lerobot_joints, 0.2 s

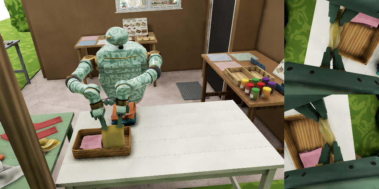R joints 95 17 -76 58 112 -99 -22, 662 -101 1012, 21 20 -96, 98 2 21, 10. L joints 102 -1 -90 45 116 -91 -13, 651 -21 1012, 23 -18 -96, -97 -7 -22, 8. Torso joints 302. Base. Camera 1639 85 1736, -88 3 -48, 6 100 -5
{"right_j1.pos": 95.4, "right_j2.pos": 16.7, "right_j3.pos": -76.1, "right_j4.pos": 58.0, "right_j5.pos": 111.9, "right_j6.pos": -99.1, "right_j7.pos": -21.6, "right_grip.pos": 9, "left_j1.pos": 101.8, "left_j2.pos": -1.2, "left_j3.pos": -89.5, "left_j4.pos": 45.4, "left_j5.pos": 116.3, "left_j6.pos": -90.5, "left_j7.pos": -13.4, "left_grip.pos": 7, "t1.pos": 301.7, "forward.pos": 0.0, "left.pos": 0.0, "turn_left.pos": 0.0}

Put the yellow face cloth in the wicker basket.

{"right_j1.pos": 94.2, "right_j2.pos": 18.0, "right_j3.pos": -76.8, "right_j4.pos": 61.2, "right_j5.pos": 111.5, "right_j6.pos": -98.6, "right_j7.pos": -18.8, "right_grip.pos": 5, "left_j1.pos": 100.6, "left_j2.pos": 0.1, "left_j3.pos": -89.5, "left_j4.pos": 48.0, "left_j5.pos": 115.9, "left_j6.pos": -90.0, "left_j7.pos": -13.4, "left_grip.pos": 4, "t1.pos": 301.7, "forward.pos": 0.0, "left.pos": -0.1, "turn_left.pos": 0.0}
